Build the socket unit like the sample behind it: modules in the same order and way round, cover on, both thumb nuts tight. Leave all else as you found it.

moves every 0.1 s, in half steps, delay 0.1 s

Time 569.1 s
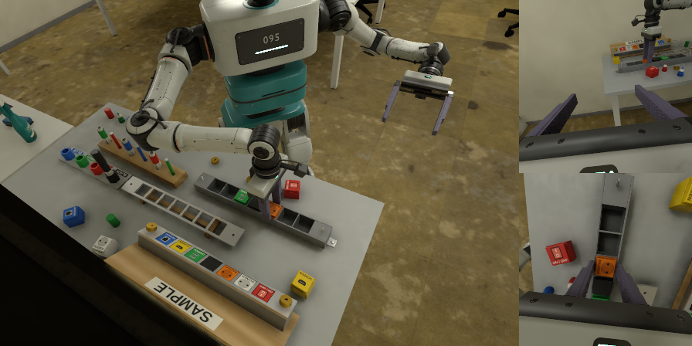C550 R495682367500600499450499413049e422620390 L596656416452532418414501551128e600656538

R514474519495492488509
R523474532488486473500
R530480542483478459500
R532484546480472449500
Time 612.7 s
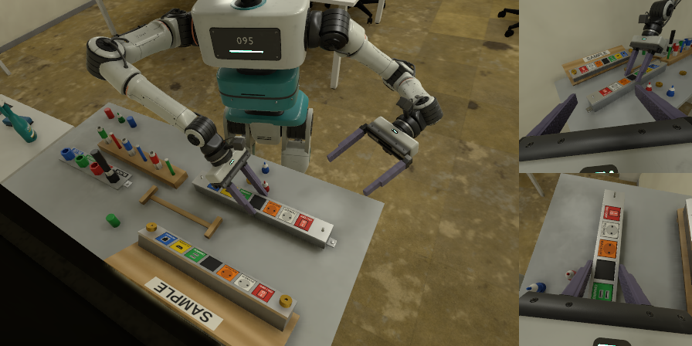C550 R486681373547584473451500413057e397591426 L544656374418532452450501586128e606655479

hold
R500500502
hold
hold
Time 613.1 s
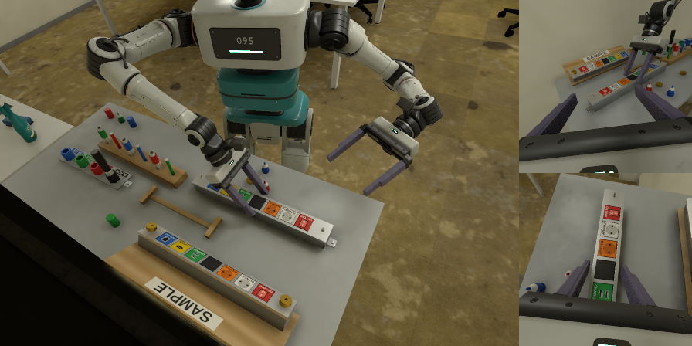C550 R486682373547584473451500413068e397591426 L544656374418532452450501586128e606655479

hold
R493482507500494502500
R485468515502484504472
R476466528502464506500
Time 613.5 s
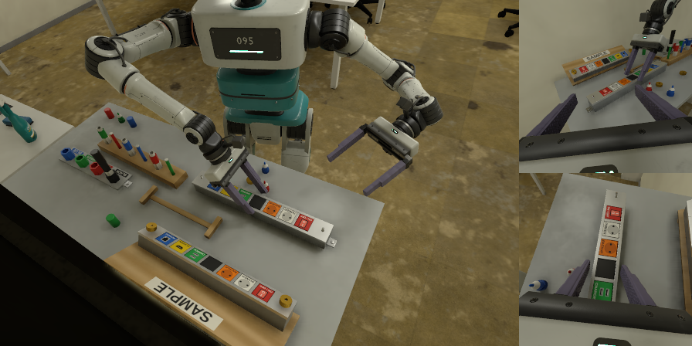C550 R485679374547585475454499411068e396590427 L544656374418532452450501586128e606655479

R467474543505446510500
R464482547503436512500
R466492549503430512500
R468496545501430512500e507512493
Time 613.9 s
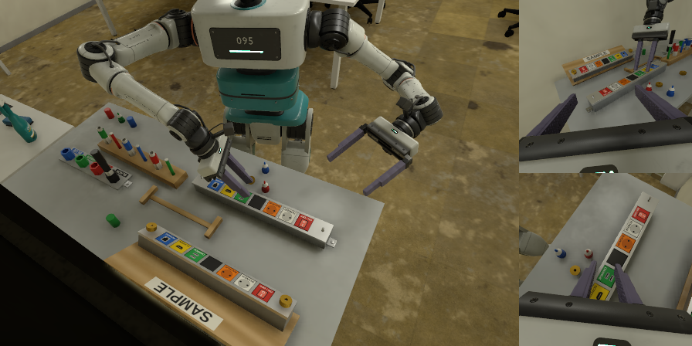C550 R477674384545589499499499400040e388596430 L544656374418532452450501586128e606655479

R469500543499430514500 L498500500500498500460
R471500540495430514500 L488500497502494496460
R471500539495430512500 L477502490505488492460
R471500537493430511500 L480500457513474485460
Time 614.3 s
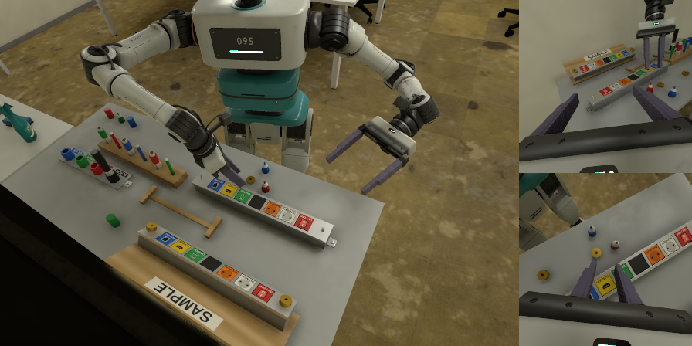C550 R471674392533593516544499410040e391596428 L542656374421534450447501585110e607655479

R473500536493432511500 L486500429516462481460
R478500530493442509500e512488495 L476498434515464483460e534444425
R480500524493452507500e508486499 L462498451513470487460e515464418
R482500524494456504500 L455496462513472489479e509462409
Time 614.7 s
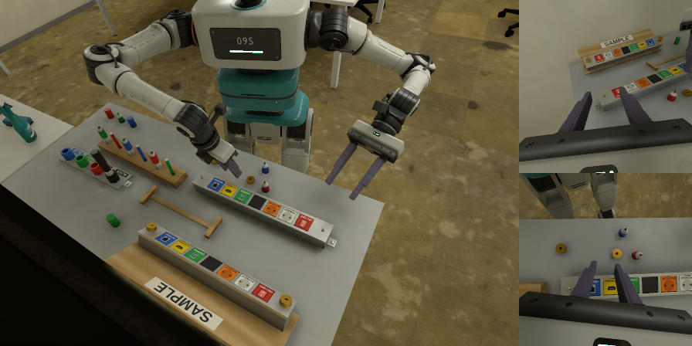C550 R465674399517596522580499440040e393595427 L537656361440549438428501570050e615644468

R484500521494460504500 L454498474511474491500e499468412
R486500519494464502500 L455500488511478491500e485488417
R486500519494466502500 L453500494509480493500e463520419
R486500519492464503500 L448498496510480495500e441546417
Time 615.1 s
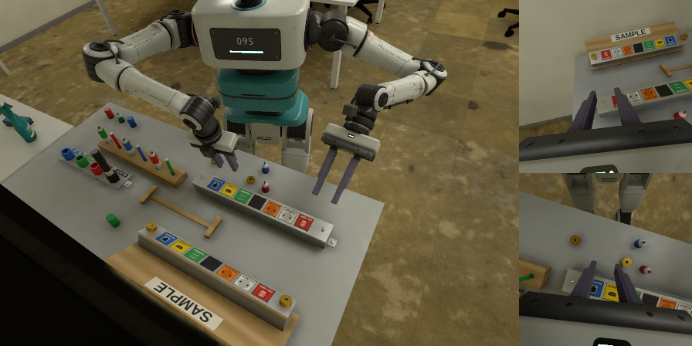C550 R462674404507598521595500469040e393593428 L525656357457560432416501554040e611640444

R480500526490452503500 L430500504513476493500
R473502534488440501500 L411500515519472490500
R469502539488432499500 L402498532521468492500e349528372
R469502539488432499500 L409498544523464492500e356488383
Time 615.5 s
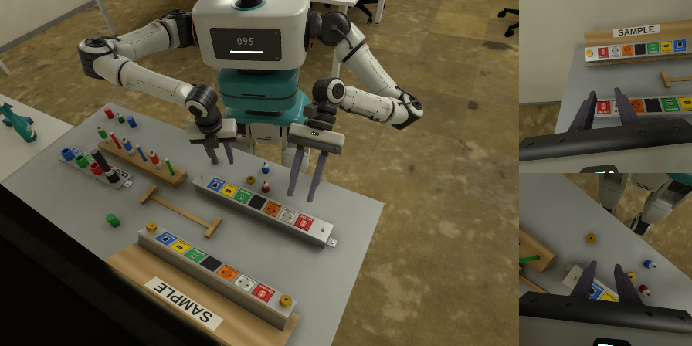C550 R456674411499599513599500512040e389592430 L507656360475570433406500535040e585650419

R475504536490442499500 L436498549521466492500e384462409
R477508532494454497500 L456500552520470494500e426434428
R478510530494458497500 L468502551520472498500e461396435
R478520530494454497500 L479502562524466500500e473364440
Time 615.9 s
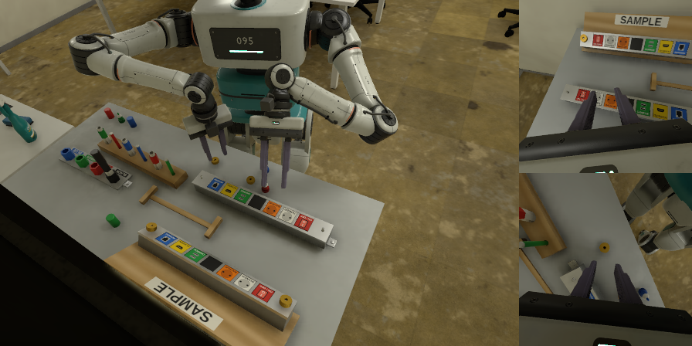C550 R451675418497600506589500546040e384591434 L496656370491579439401500515040e568642405

R475534532494448495500 L493502583532456501500e468358452
R478542530494456495500 L502500592536448503500e461388471
R486540521496474496500 L501500588539444507500e469424485
R495528508500488498500 L486502573541444513500e471438490
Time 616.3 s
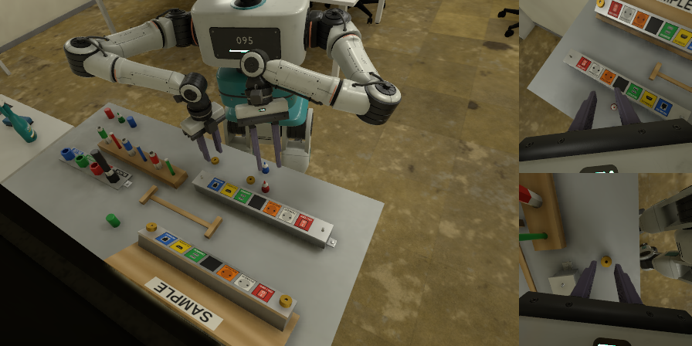C550 R447682424500600500569500573040e377595439 L495655387508590458402500481040e560615395

Re500508500 L462502555540442517500e474448496
L439502541538442521500e474452498
L427510536534444523500e476460500
R500500500 L436534527526454520500e486472501
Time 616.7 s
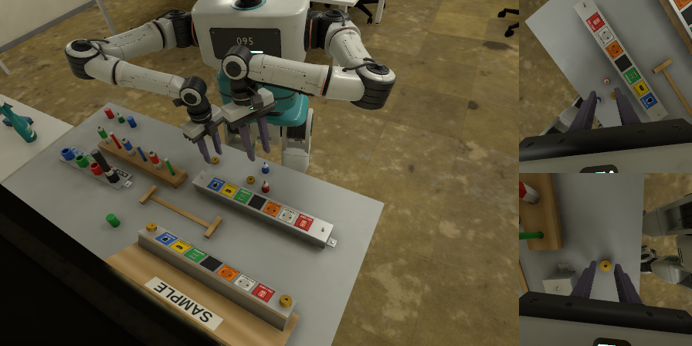C550 R446685425500600500566500575040e376597439 L484657399507599492423500437040e553600394

L459568515515468515500e496514498
L479594508507484509500e506548498
L492604503502494506500e508562497
L498590500e506562502
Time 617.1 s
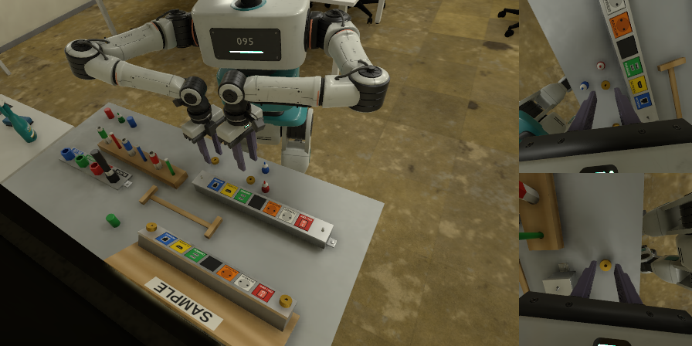C550 R446685425500600500566500575040e375598439 L478675401501600500434500425040e552608394

L500564500
L500540502
L500516500
hold
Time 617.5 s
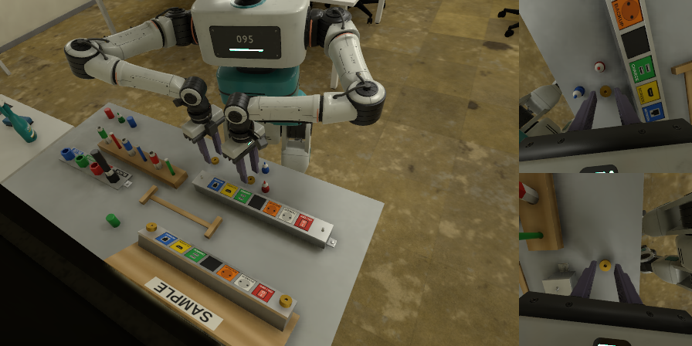C550 R446685425500600500567500575040e376596439 L478685401500600500434500425040e552614394

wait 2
L500500500
R500504500 L500504500
R502514498 L500516500
R502526498 L500526500
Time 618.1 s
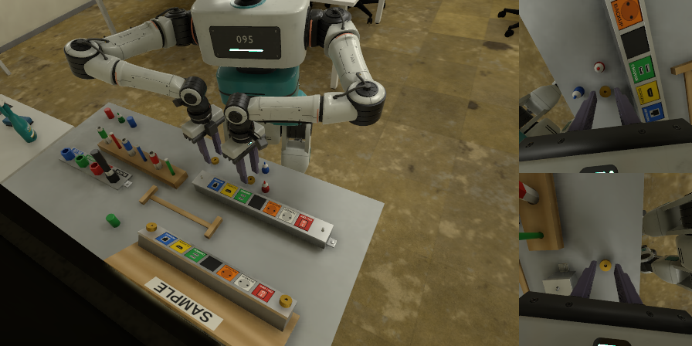C550 R446685425500600500567500575040e376597439 L478685401500600500433500425040e553614394

R502526498 L500526500
R502518500498500500500 L498518500
R500510500 L500508500
hold
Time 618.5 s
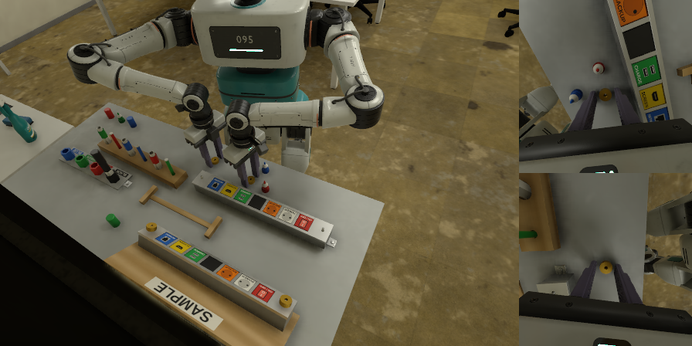C550 R447690424500600500566500575040e377600438 L478690401500600500433500425040e552617394

R500500500
R500500500500500500477 L500500502500502500477
hold
L500500500
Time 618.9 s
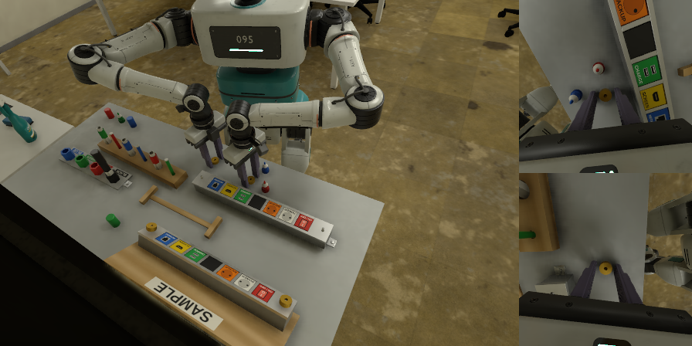C550 R447691424500600500566500575040e377600438 L478690401500600500433500426040e552617394

hold
hold
hold
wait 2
R500474496500502500500 L502478496500496500500
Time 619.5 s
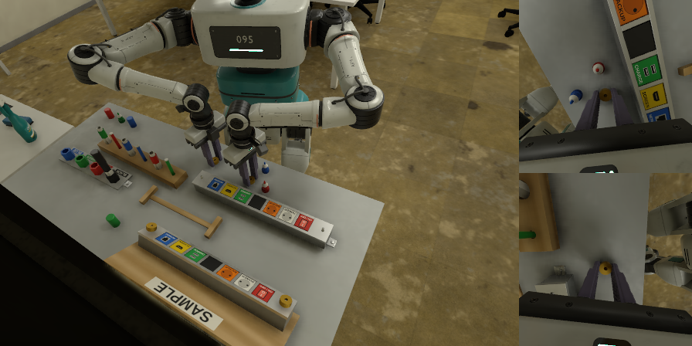C550 R447691424500600500566500575026e377600438 L478690401500600500433500426025e552617394

R497446486500506500500 L507452491500492500500
R493424466500512500500 L522430478500482500500
R487420443500518500500 L539424461502472500500
R481444417500520500500 L555440441502462500500
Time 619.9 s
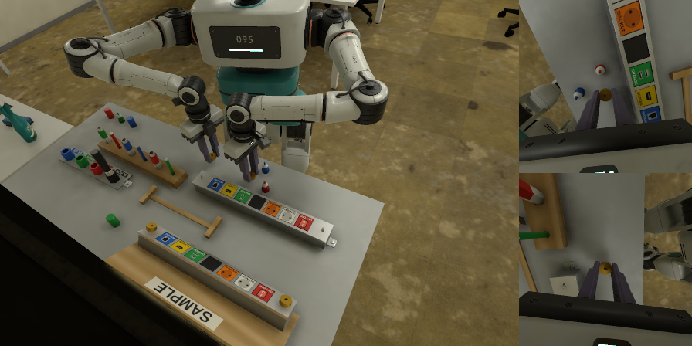C550 R445678419500600499571501570026e375593440 L481679398500600499441499420025e558610394

R476476404500520500500e511488493 L568466428500458500500
R479498417500514500500 L576488422500454500500
R487506443498508500500 L578496419500450500500
R494510470 L578500419500450498500
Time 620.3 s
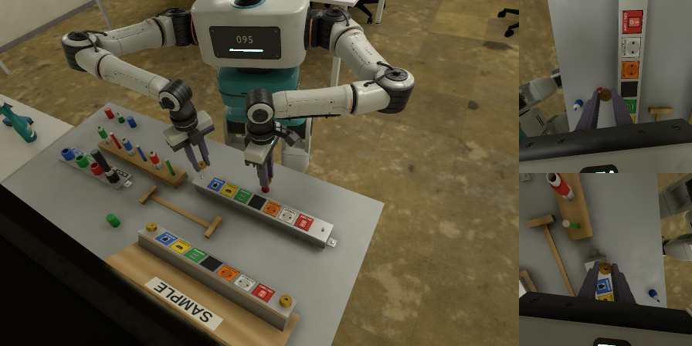C550 R441673401500600500579500561026e377592438 L496672382499600500470500405025e572608398

R497508488 L576500420500452498500
L576500420498452498500
L576500420498456498500
L576500422498462500500
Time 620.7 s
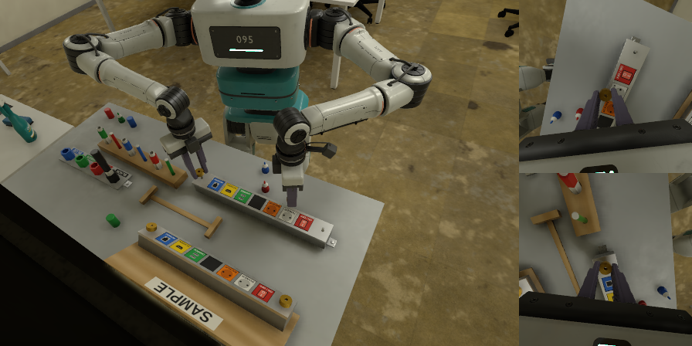C550 R440675398500600499580500560026e378593438 L511672366500600501503501400025e578608400

L570500426498468500500
L554504443498480500500
L535508463500490498500
L518508480
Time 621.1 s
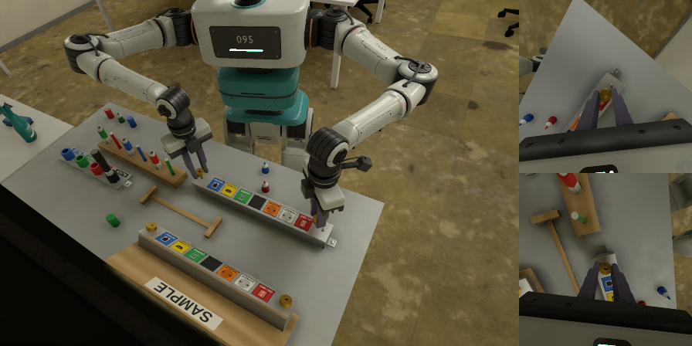C550 R440675399500600499580500560026e378593438 L526673350499600500527500404025e581608402

L505508492
L500504498498500500500
hold
hold
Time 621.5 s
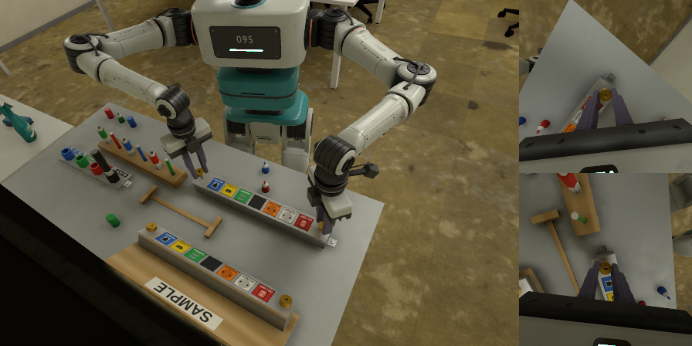C550 R440675399500600499580500560026e378593438 L528674348500600500528500404025e581609402

hold
R502506500 L500504502
R504510498 L498508504
R502512498 L498512502
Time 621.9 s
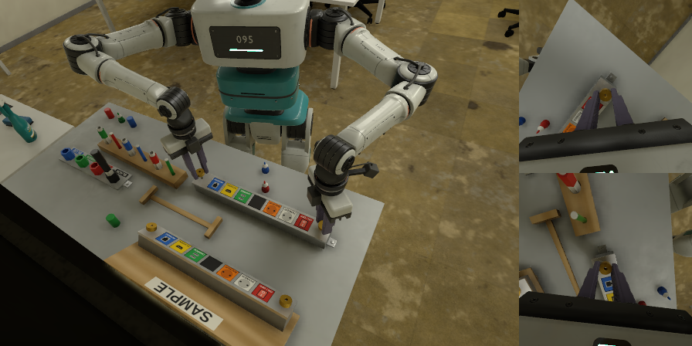C550 R441676399500600499580500560026e378593438 L528675349500600500528500404025e581609402

R500510498 L500512500
R500510500 L500510500
R500510500 L500508500e502498502
R500506500498498498500 L500506500e502496502
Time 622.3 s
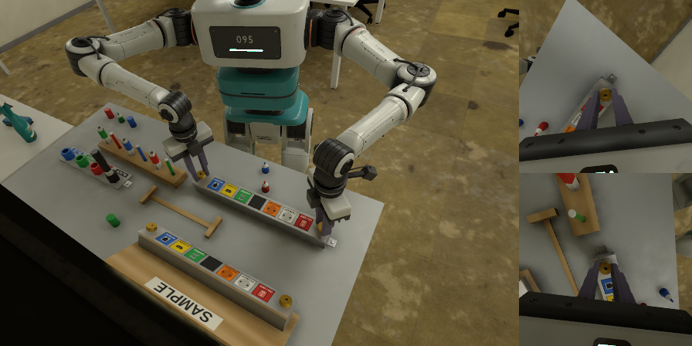C550 R441678398500600499580501560026e378594437 L528677349500600500528500404026e581610402

Le500498500
hold
hold
R500504500500548500500 L500502500500546500500
